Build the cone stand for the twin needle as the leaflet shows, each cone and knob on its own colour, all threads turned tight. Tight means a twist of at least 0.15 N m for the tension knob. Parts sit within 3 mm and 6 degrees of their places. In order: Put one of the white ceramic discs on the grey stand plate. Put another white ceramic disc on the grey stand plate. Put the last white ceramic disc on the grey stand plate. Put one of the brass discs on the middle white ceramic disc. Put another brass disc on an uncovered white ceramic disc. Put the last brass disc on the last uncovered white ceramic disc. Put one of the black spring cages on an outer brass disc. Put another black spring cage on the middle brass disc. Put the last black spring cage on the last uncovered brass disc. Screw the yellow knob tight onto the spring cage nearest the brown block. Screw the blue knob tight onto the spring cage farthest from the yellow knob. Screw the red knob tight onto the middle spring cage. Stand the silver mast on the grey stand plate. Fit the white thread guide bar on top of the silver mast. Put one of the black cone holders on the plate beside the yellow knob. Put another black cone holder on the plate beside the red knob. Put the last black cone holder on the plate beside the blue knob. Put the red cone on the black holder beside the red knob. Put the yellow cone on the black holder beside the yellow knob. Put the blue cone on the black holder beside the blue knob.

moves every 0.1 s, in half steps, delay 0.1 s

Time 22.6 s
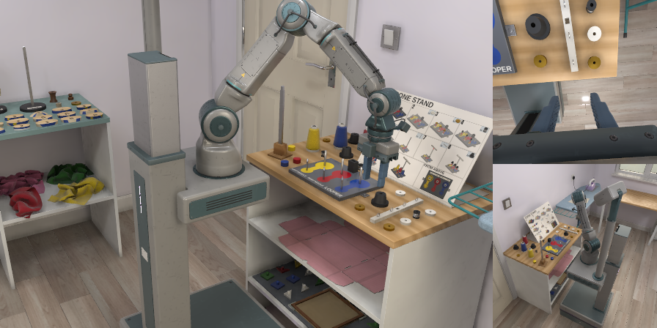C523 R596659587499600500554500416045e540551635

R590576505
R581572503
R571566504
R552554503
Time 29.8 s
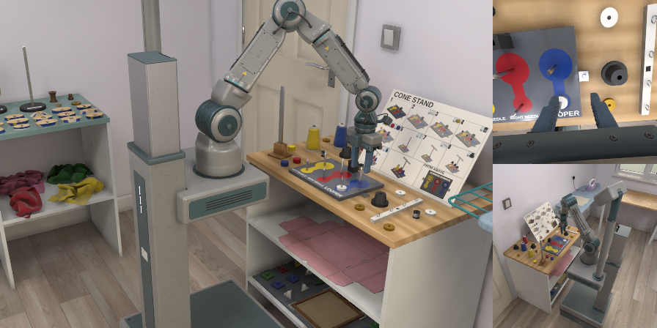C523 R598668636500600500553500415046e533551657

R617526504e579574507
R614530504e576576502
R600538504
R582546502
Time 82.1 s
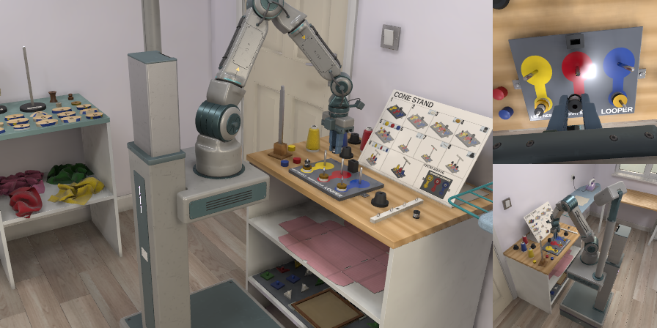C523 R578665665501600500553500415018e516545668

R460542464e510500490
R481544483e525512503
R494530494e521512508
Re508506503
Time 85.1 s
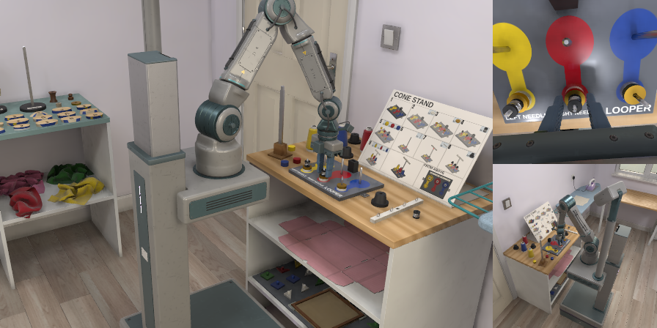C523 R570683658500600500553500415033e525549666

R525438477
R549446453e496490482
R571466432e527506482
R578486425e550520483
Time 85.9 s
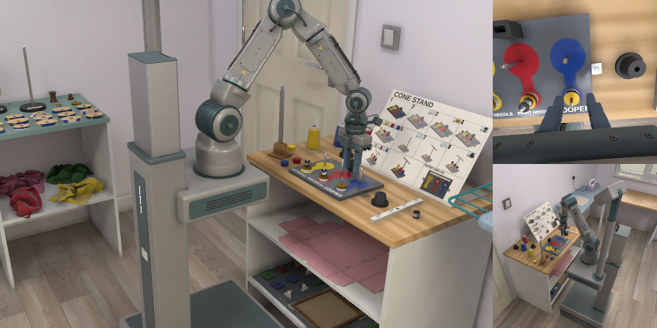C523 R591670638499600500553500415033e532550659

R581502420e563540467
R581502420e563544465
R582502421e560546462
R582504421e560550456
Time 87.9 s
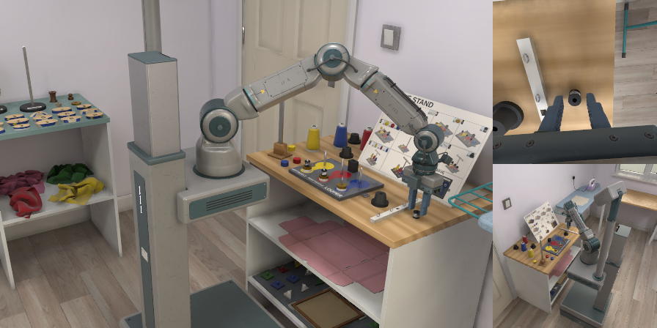C523 R632687598500600500554500416033e566583636

R499512501
R501504501
R500502500
hold
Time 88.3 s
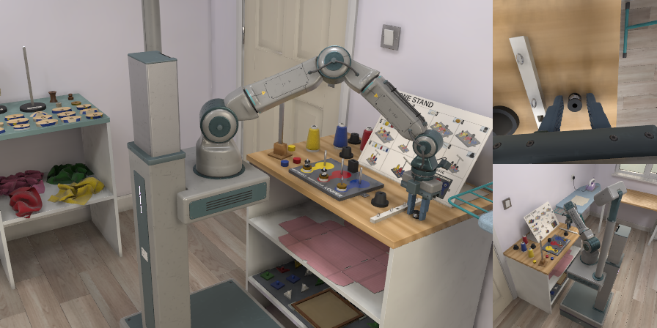C523 R631690598500600500554500416033e567584636

R500500500500502500466
hold
hold
hold
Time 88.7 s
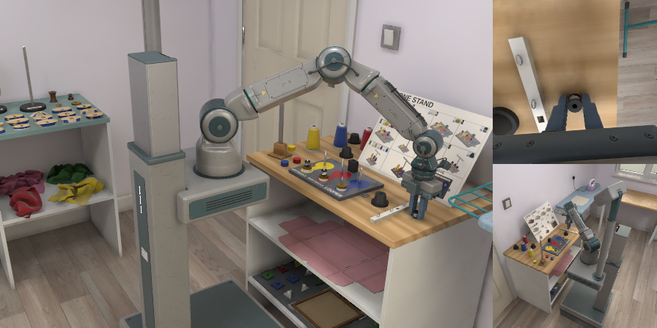C523 R632690598500600500553500415019e567585636

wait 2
R497476503
R491452505
R470438523
R447444543e458434540
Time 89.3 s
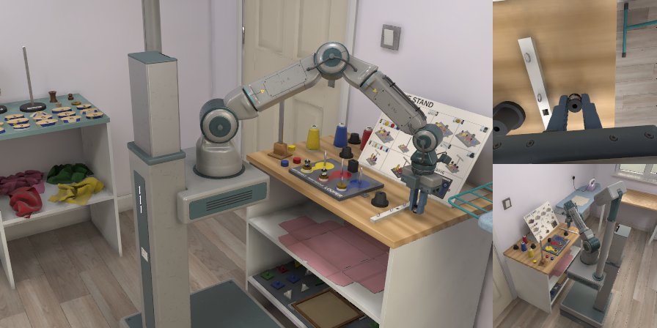C523 R631684599500600500553500415019e565582636

R428456561e448428550
R419468566e442432550
R415476567e440436544
R416476569e437440541
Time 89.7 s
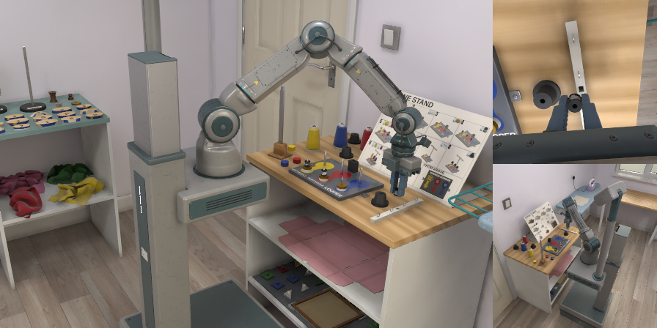C523 R616676610501600500553499415019e555568645

R416476569e433442537
R415478570e431446532
R414480569501498501500e431450530
R416486569e432456527
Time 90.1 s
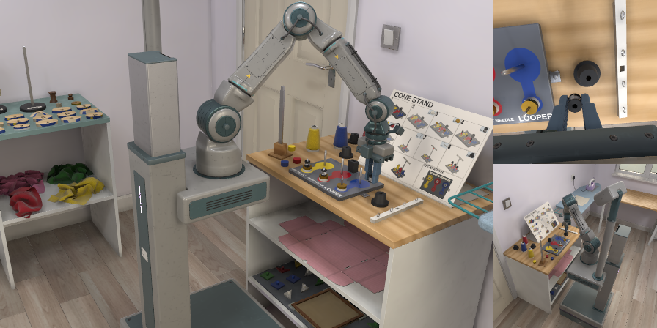C523 R599671624501600500553499415019e541556652

R424496562
R435504554
R452514537
R470520526
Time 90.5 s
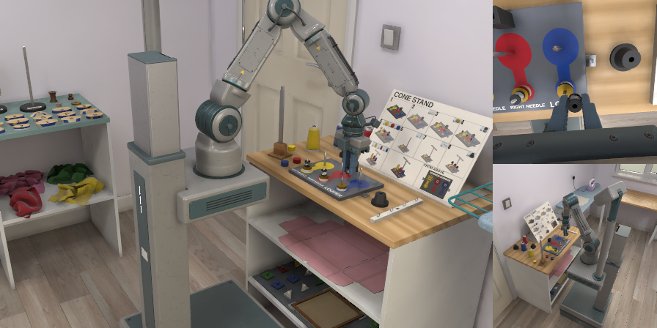C523 R585671636501600500554500416019e529548657

R486516511
hold
R500502500
hold
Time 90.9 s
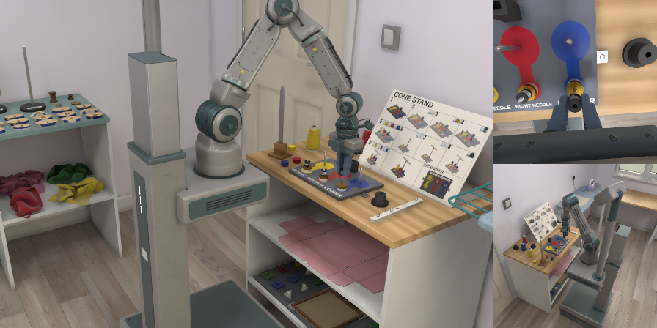C523 R582674638500600500553500415019e528548658

hold
hold
R500502500
R500508500
R500512500
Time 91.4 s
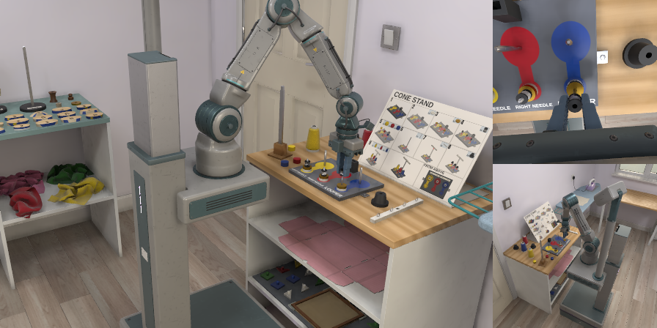C523 R582674639500600500553500415019e528548658

R500514500
R500518500
R500524500
R500526500
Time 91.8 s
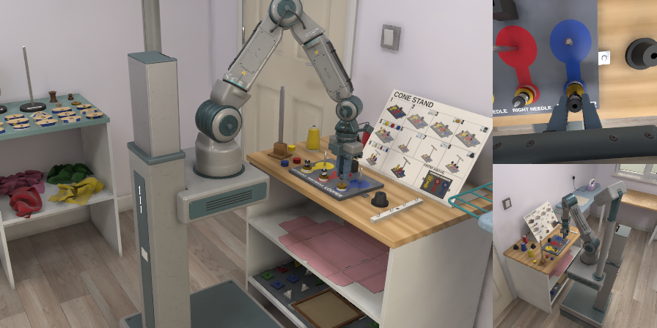C523 R582677639500600500553500415019e530549658

R500526500
R500520500
R500514500
hold
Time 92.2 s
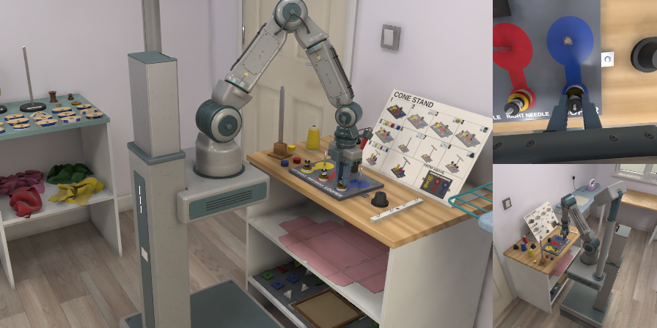C523 R582682638500600500553500415019e534552658

R500502500
hold
hold
R500500500500500500515
hold
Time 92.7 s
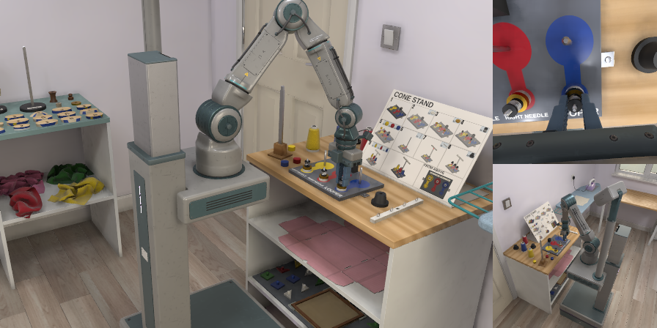C523 R582683638500600500553500415023e535552658

hold
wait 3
R499474501
R498446507499502501500
R489424532499504501500
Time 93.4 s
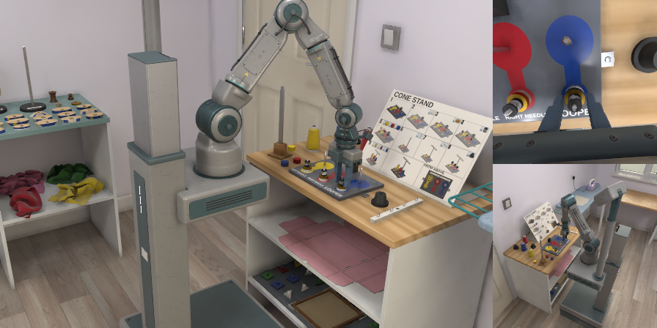C523 R582681639500600500553500415034e534551658

R480424560499506501500
R468436586497510503500e420470532
R464450598497512503503e427480537
R462460608497512503500
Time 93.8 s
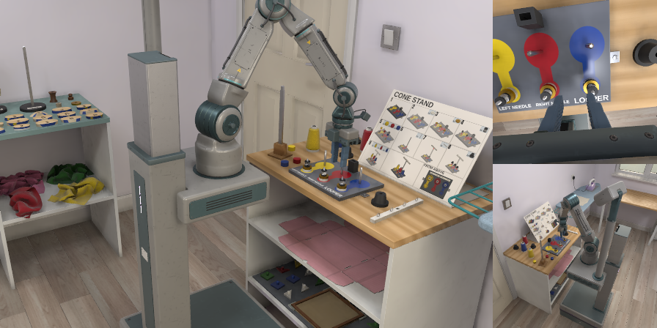C523 R579667649499600500550500413034e519544661

R464464610498512504504
R462466611498514504500
R462466611498514504503
R462466611498514504500
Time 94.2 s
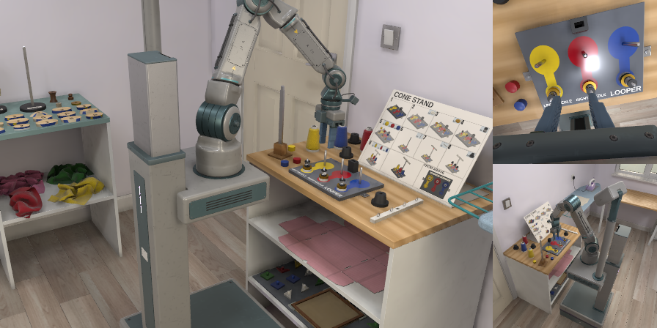C523 R571659671497600498542500409040e507542667

R462466608498514504500e460502527
R464468610500512503500e463504530
R462466611500512503500
R462466611500514503500
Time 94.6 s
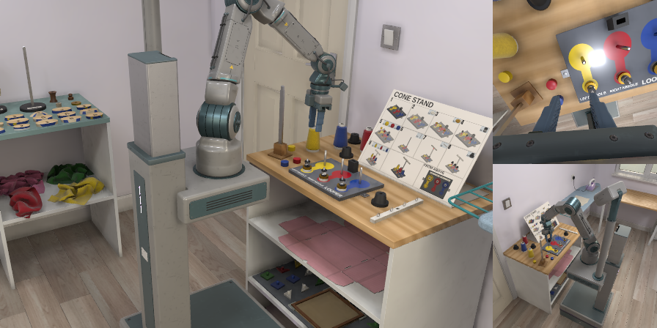C523 R563652693495600497533499406043e499542672

R462468611498514504500
R461478612498512504500
R462494611501512504500
R467530598501512504500
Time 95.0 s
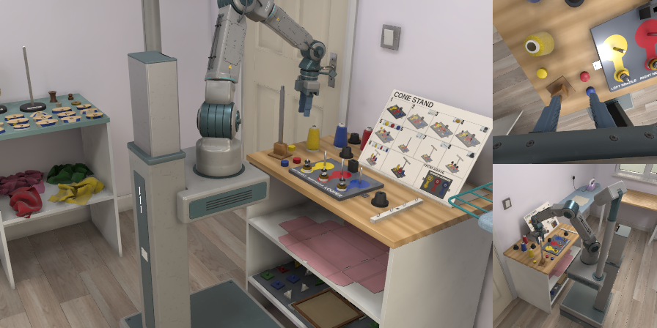C523 R555646716492600497524499403043e494544679

R474566580500510503500e497548569
R482598556499506501500e504556571
R486612535500504500500e513554563
R495610515e520548550
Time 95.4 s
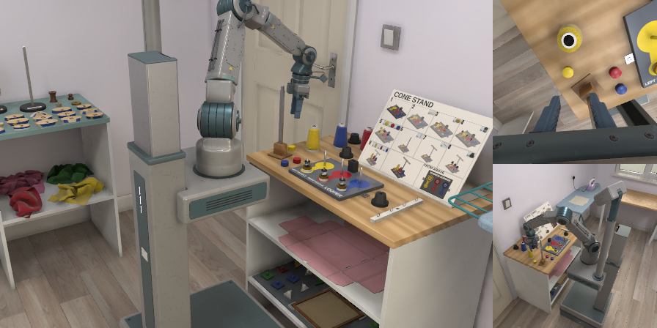C523 R550657733490599497518499402043e493553692

R498600507e522544543
R500578503e518538533
R499556501
R500530500
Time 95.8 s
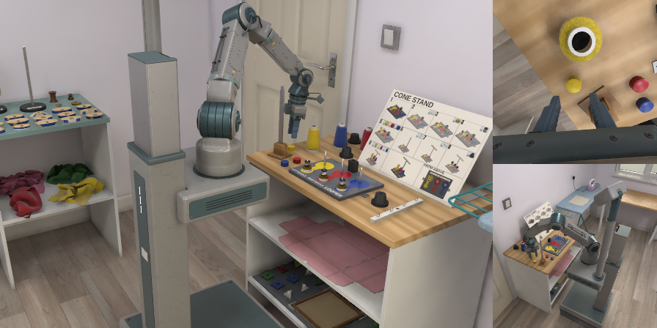C523 R549677735490599497517499401043e497562701

hold
hold
hold
hold
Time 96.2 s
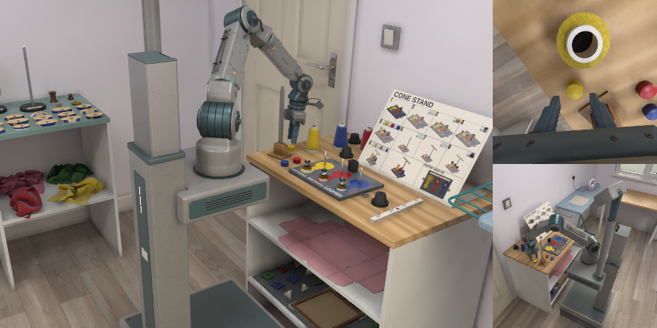C523 R549681735490599498517500401043e498564702

R500518500
R499534499
R500542500
R500532500
R500522500
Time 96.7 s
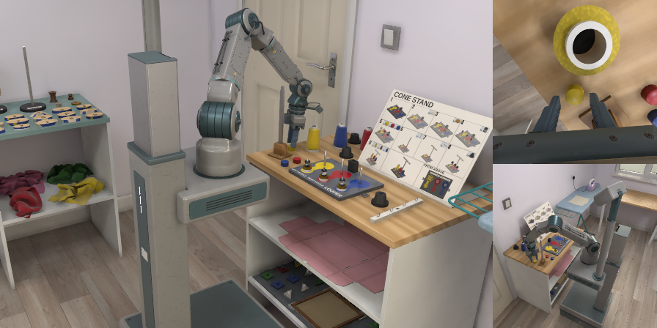C523 R549686735490599498517499401043e499567704

R500512500
hold
hold
R500500500501500501460
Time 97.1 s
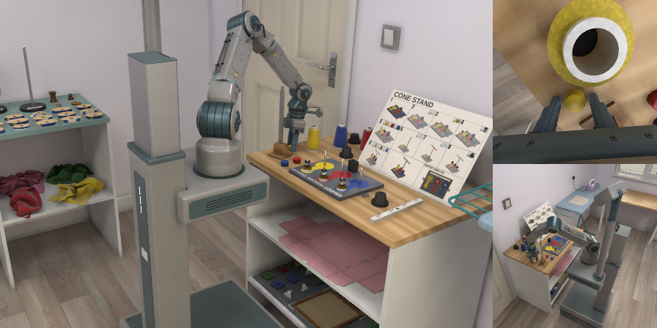C523 R549690735490599498517500401043e500569706

R500500500501500501460
R500500500500500500465
hold
hold
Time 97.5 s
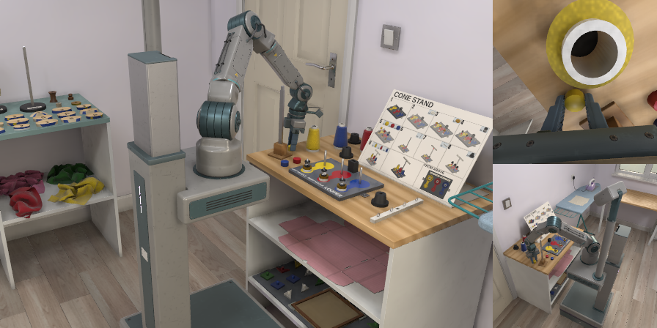C523 R549690735489599498517500401029e501569705

hold
R501474499
R500446497
R500416497
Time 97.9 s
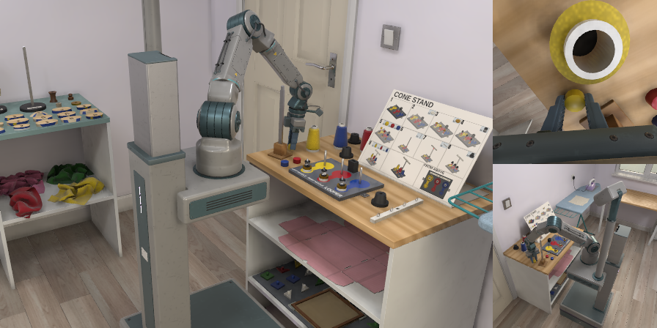C523 R549687735490599498517500401029e500568705

R499404496e471454464
R502392493e471450458
R502390487e474450453
R505392476e481450446
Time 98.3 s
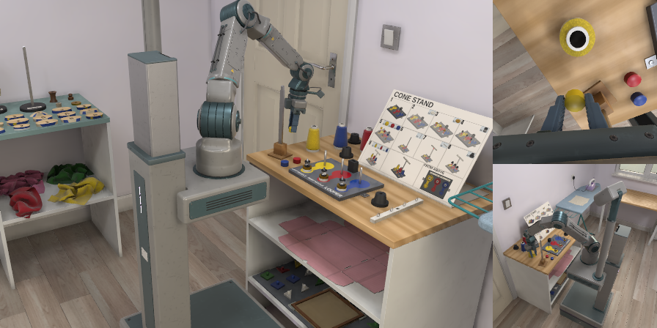C523 R549667734490599498517500401029e495559697

R508400462e486452442
R510426435500496500500
R513456410500490500500
R517486393499484501500
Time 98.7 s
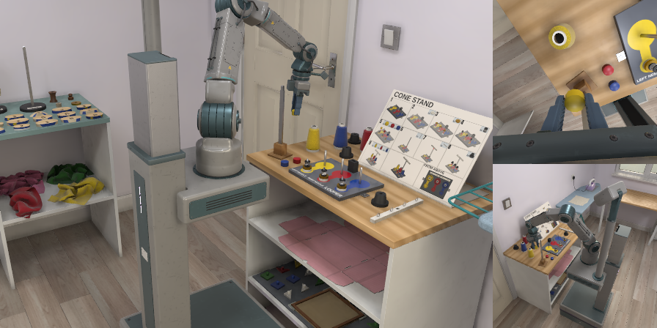C523 R550649725490599498519500402029e492548685

R518502389499478501500
R517510387499474501500
R517512387500472500500
R515512389500470500500e511482454
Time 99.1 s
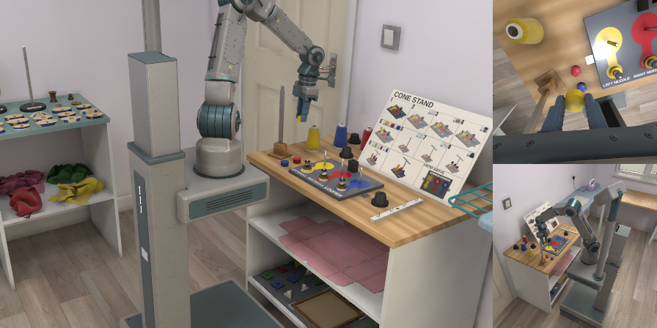C523 R554649702490599497534500406029e494542673

R515520391500472500500e512486463
R513542407500476500500
R513568424500482500500
R507582452
